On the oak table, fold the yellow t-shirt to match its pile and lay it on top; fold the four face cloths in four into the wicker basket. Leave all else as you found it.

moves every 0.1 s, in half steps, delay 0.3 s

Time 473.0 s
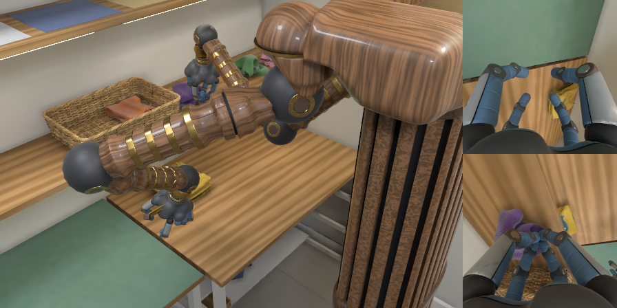C533 R463690645486595529458521412000t500488677i511496680m498508679r491497680e534677559 L434754541464586535407465491070t500544679i545500679m500455679r455500679e422630443

R508492496502502504500 L510494504504500496500t500498500i497500500m500503500r502500500
R514486492504504508500 L518488510508498494500t500492500i492500500m500508500r508500500
R518484490504504510500 L522486512510498492500t500489500i488500500m500512500r512500500
R518482490504506510500 L526486512512498490500t500489500i488500500m500512500r512500500
R518480488504506510500 L528484514514498488500t500489500i488500500m500512500r512500500
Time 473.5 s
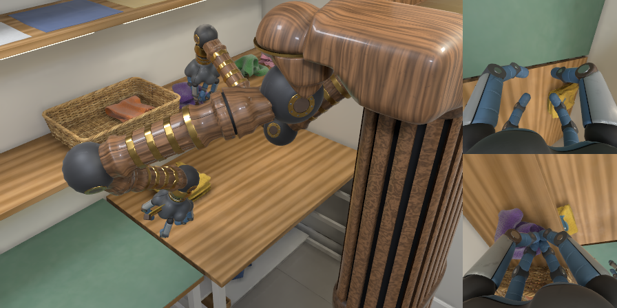C533 R464689645485594530457521412000t500488677i511496680m498508679r491497680e534678558 L434754541465587536406466491069t500544679i545500679m500456679r455500679e422630442

R520482486504506510500 L528482516514496488500t500493498i489500496m500511496r511500496
R520480486504508512500 L530482518516496488500t500499500i498500500m500502500r502500500
R522478488504510512500 L532482518516498488500t500498499i496500498m500504498r504500498
R522478484502510512500 L534480518518498486500t500488495i483500492m500517492r517500492
